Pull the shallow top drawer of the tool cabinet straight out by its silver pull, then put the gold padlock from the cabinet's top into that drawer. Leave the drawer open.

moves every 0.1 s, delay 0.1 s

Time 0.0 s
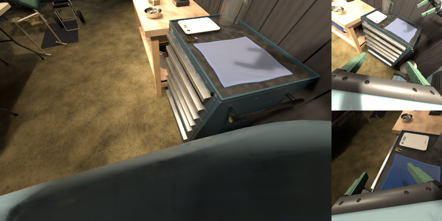C559 R566519350446566552567496574110e635524273 L448513314562561550564498423110e373536259

hold
L503504502498500498500
L507511504496500496494
L512520507493499493500
L518528510489499490495
L521532512487499488500
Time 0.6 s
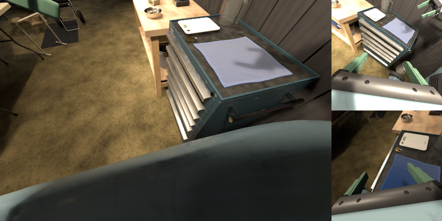C559 R566519350446566552567496574110e635524273 L453522317568559544563483425099e375542260

L523533513487499487496
L524534513486499486500
L524532513486499486495
L524532513487498487500
L524532513487498487496
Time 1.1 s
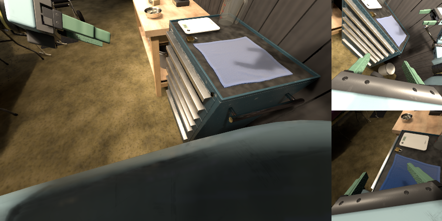C559 R566519350446566552567496574110e635524273 L466540324581550531557449435090e381557263

L525531514486499487500
L526530514487499487494
L528532515487498487500
L531534517487497486494
L533535518487496486500
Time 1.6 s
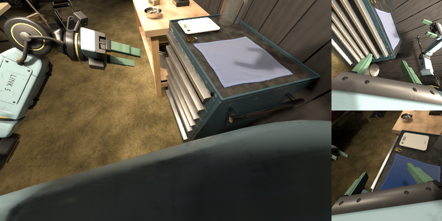C559 R566519350446566552567496574110e635524273 L481558332591535523541422453074e393572266

L533535518487496487495
L533534518487497487500
L534533519487496487494
L535533519487496487500
L536532519487496486495
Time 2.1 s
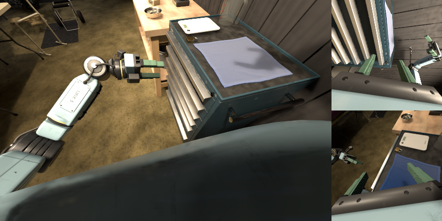C559 R566519350446566552567496574110e635524273 L500577342596517522522405478063e412586267

L535530518488496487500
L534530518488497488500
L527525515490497490500
L520518511492497492500
L512510507495498496500
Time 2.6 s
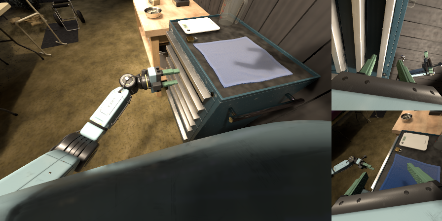C559 R566519350446566552567496574110e635524273 L517591350597501526501400499058e433592268

L505504503499500499497
L500501501500500500497
hold
hold
hold
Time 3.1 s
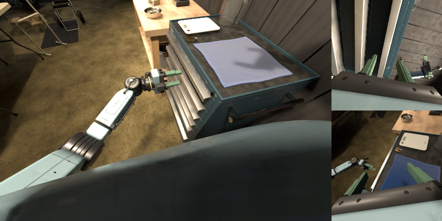C559 R566519350446566552567496574110e635524273 L518593351596500526500400500055e435591269

L507500502
L515501504500500500495
L523503506
L527503507501500500497
L525502507
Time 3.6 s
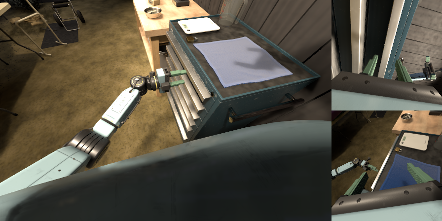C559 R566519350446566552567496574110e635524273 L527594354597500526500400500047e442589272

L521501506500500500497
L517500505
L514500504
L508500502
L502500501
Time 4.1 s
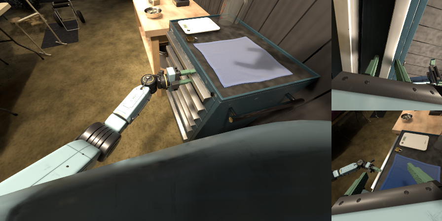C559 R566519350446566552567496574110e635524273 L535594356597500526500400500044e450586275

hold
L500500500500500500469
hold
hold
hold
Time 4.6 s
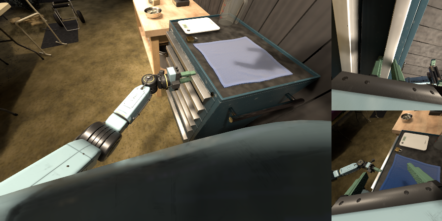C559 R566519350446566552567496574110e635524273 L535594356597500526500400500024e450586275

L499500500500500500490
L494500498500500500490
R499501501500500500497 L487500497
R495505507498499501500 L479500494
R491510515496497502493 L469500491
R485517526494495502500 L458500489e470514484
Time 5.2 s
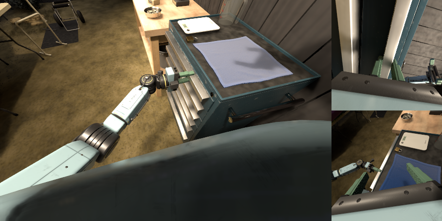C559 R565521352445567550566499575101e633525276 L531594355596500526500400501024e443588272

R483523534492493503493 L453500487
R484529539491492503500 L451500487
R485530539491490502493 L450500486
R486531538491489501500 L448500486
R487533539492488499493 L448500486
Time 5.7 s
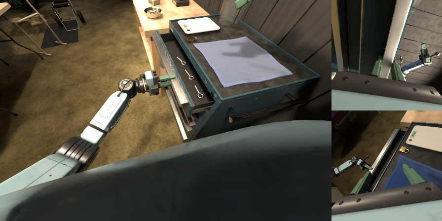C559 R557535371435570529553514584086e621532299 L506594348596500527500400501024e424594263

R488534538496488498500 L449500486
R487534539500489497492 L449500486
R487534540503491495500 L448500486
R486532540506493495494 L449500486e477499482
R487530541509495495500 L453500487
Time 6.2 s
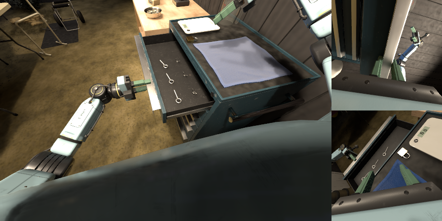C559 R550554393434574512535516592066e599536318 L478594341596500527500400501024e409594252

R488528540510497495497 L459500489
R490520531509498496500 L470500491
R493513521507499497500 L479500494
R498506512504500498500 L490500497
hold
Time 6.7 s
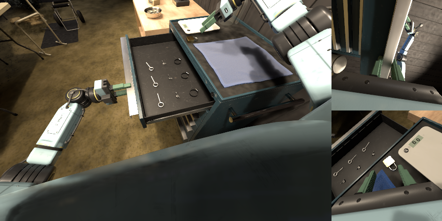C559 R544566409438576519530501595062e584535325 L461594336596500527500400501024e402593247

hold
hold
R495506501 L500500500501501500526
R489514503500501500497
R484521505
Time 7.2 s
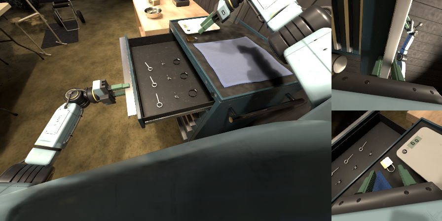C559 R542569410439577520531500595059e583536325 L461594336596500526500400501037e402592248

R482524506 L500500500
R483524505
R485519504
R489513503
R493510503
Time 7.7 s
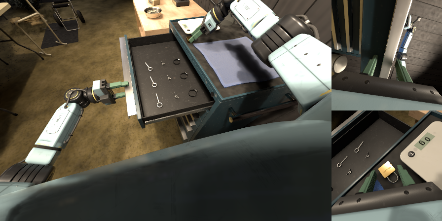C559 R534580412439577520531500595059e575540327 L461594336597500526500400500050e402592248

R496506502
hold
hold
R498502500500500500469
hold
hold
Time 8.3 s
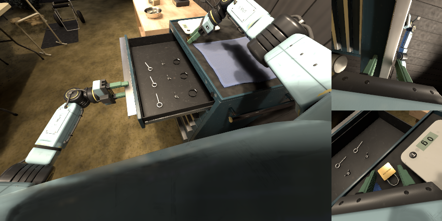C559 R533581413439577520531500595052e574540328 L461594336597500526500400500050e402592248

hold
R499500501500500499490 L498500500500500500503
R499493501500500499490 L491500498
R499484500500500500490 L481500495
R496474499 L470500491
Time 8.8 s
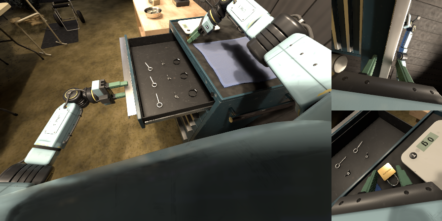C559 R533579413439577520531500595051e574538327 L458594335597500526500400500053e400592246

R492470497 L464501489500500500503
R490475497 L468501491
R492483498 L478500494
R495491499 L489500497
R498496499
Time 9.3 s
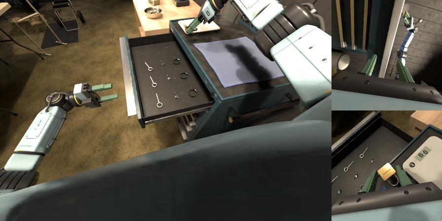C559 R529567412439577520531500595051e575534328 L443594331597500526500400500056e395589243

L500500500
hold
R499500500500501500500
R495500501500504500500
R489500503500507500500
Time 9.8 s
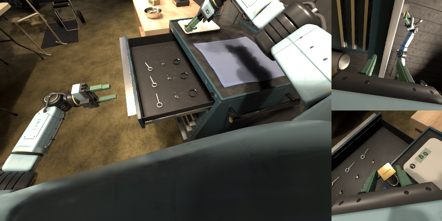C559 R528567412440577521533500595051e576535328 L443594331597500526500400500056e395589243

R482501504500511500500
R476502504500515500500
R473503504500517501500
R471502505501518501500
R471502505500518500500
